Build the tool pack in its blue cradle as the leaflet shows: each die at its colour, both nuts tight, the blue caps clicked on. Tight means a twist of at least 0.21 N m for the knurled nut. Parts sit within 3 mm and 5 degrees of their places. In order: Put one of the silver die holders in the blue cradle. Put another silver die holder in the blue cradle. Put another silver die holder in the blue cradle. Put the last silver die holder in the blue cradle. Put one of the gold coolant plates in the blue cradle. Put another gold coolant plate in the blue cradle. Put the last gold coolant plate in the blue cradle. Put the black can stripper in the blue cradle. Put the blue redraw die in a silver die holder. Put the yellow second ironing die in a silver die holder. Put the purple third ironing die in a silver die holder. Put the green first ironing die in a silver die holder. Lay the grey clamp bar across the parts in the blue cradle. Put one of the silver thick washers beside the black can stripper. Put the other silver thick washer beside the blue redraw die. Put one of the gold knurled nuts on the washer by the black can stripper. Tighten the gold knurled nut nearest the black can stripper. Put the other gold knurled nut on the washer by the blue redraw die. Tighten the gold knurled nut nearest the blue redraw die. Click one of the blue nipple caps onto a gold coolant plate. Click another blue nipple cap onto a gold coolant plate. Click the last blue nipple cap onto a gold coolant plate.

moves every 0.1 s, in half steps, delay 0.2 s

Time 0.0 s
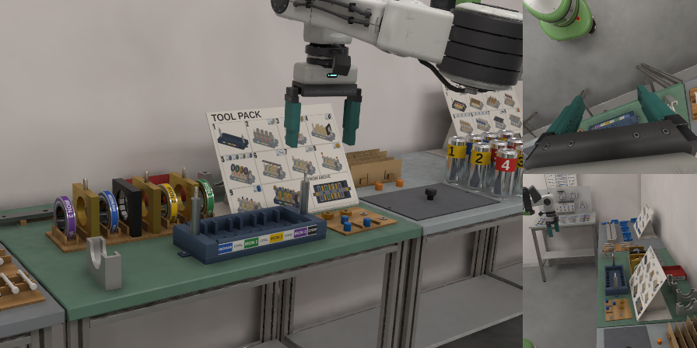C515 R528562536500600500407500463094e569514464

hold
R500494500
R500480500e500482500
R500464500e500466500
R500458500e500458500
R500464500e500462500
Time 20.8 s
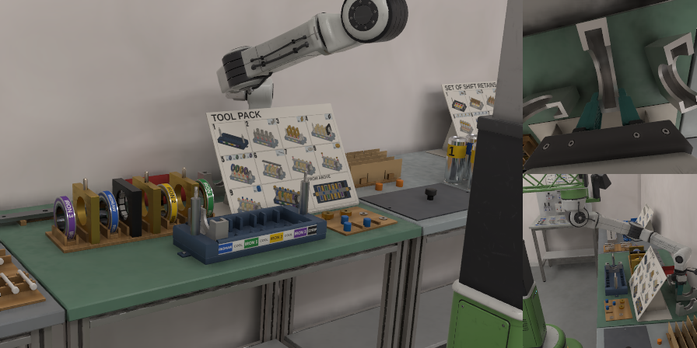C515 R502627755501600500581500559032e490546676

R501370502
R501368502e475432498
R500368500e478426501
R500368500e482424500
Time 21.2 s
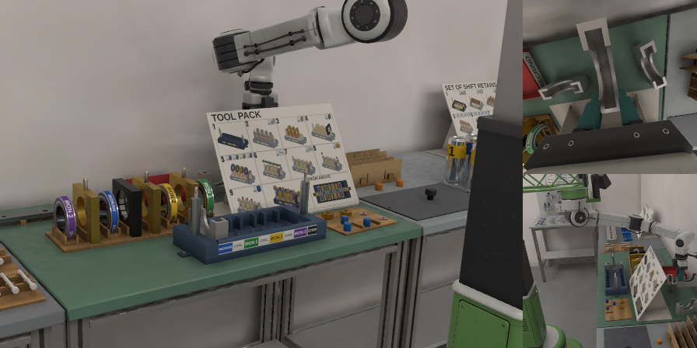C515 R502600755500600500581500558032e484534675

R500370500e487424500
R500376496e488424499
R505392478
R508416452
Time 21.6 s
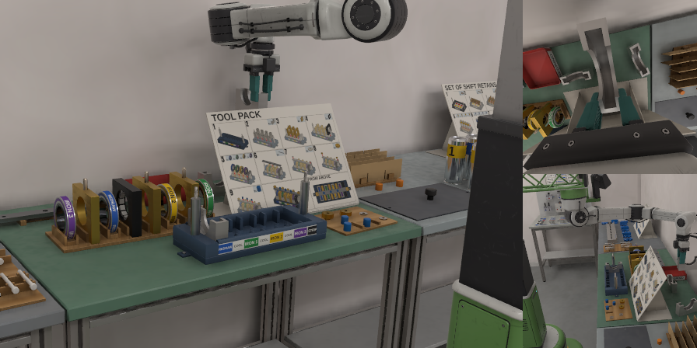C515 R502573754500600500581500558032e481518675

R511448420
R515476394e456494415
R519490381
R521496375
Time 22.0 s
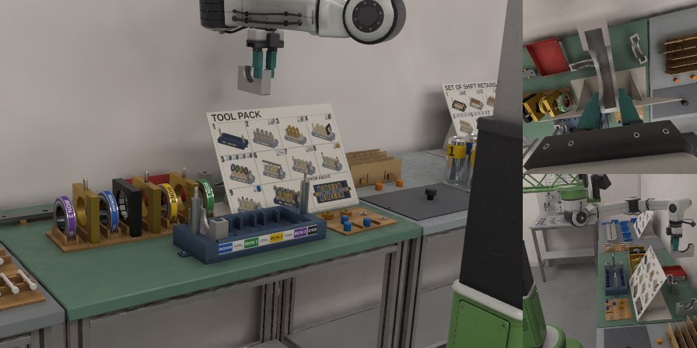C515 R504561742500600500581500558032e477513667

R520498374e472528403
R520498374e480546406
R521498375e482536400
R520502374500500500500e488524398
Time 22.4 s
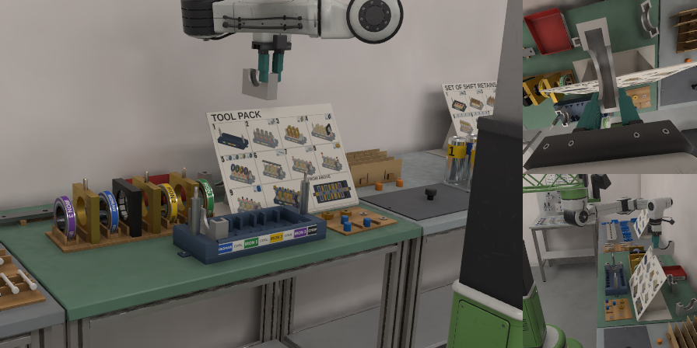C515 R508560715500600500581500558032e469516647

R516502373e495518390
R514508374e502512382
R509524377e511510371
R502538380e523512359
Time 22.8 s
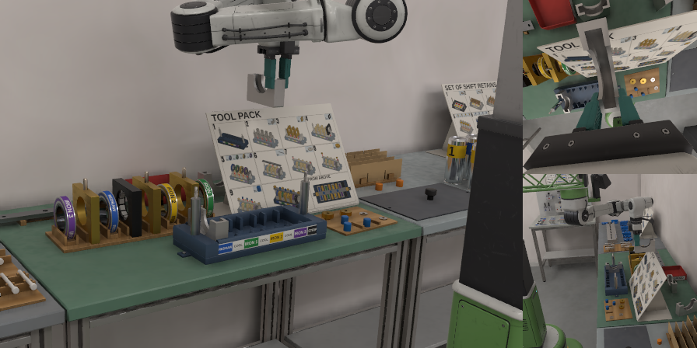C515 R512562684500600500581500558032e467522618

R493550386e540512349
R485562392e555496340
R479572402501498502500e570500348
R473580409e586522358
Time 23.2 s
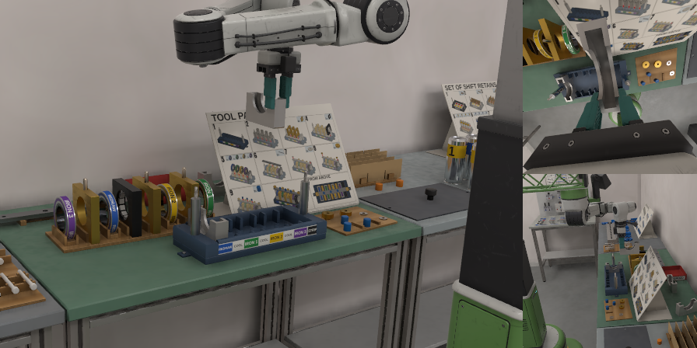C515 R511573659501600499581500558032e475524586

R468586418e596532378
R466588423e597526395
R465590426e592516413
R465588426e588512428
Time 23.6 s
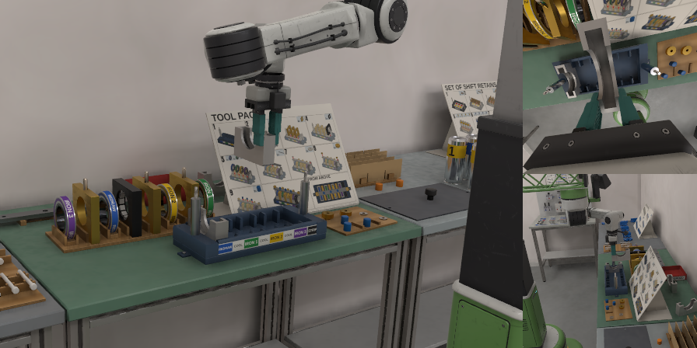C515 R505592641500600500581500559032e495530559

R467584429
R473578438
R483566459
R492548482
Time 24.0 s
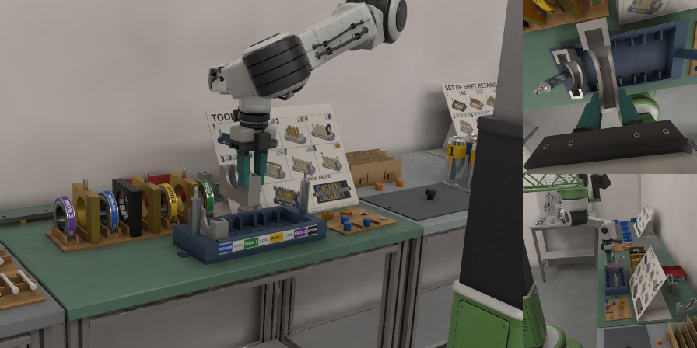C515 R498612626500600500581500559032e511532547

R498524496
hold
R500496500
hold
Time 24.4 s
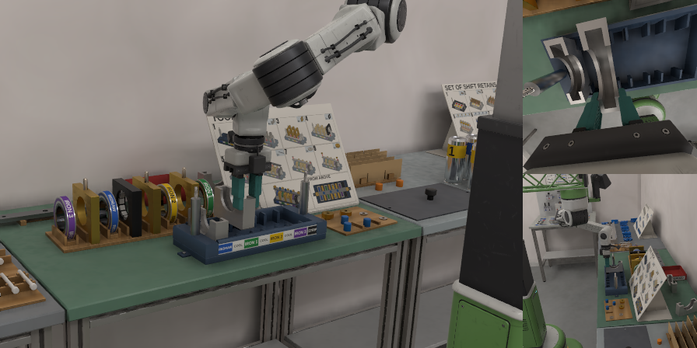C515 R497619623500600500581500559032e513535546

hold
R500498500
R502508499
R503520501e509518500
R503528501503500501500e511524504
R500530500e507520506
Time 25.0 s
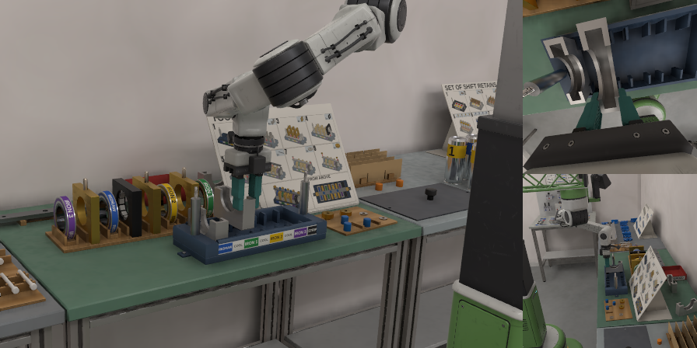C515 R497621623500600500581500559032e514536547

R500526500e506516504
R500524500e504514505
R500518500e504510503
R500512500e503510505
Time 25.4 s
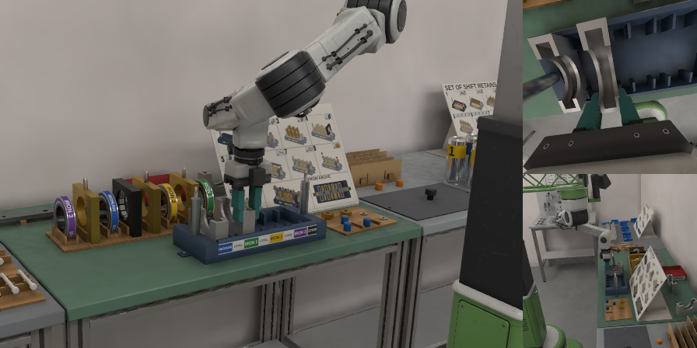C515 R497627623500600500581500559032e515540547

R500506500
hold
hold
R500498500
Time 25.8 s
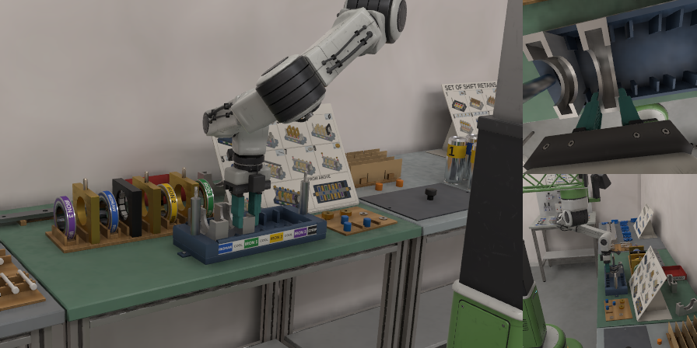C515 R497629623500600500581500559032e515541548

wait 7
R500500500500500500510
R500500500500500500505
hold
hold
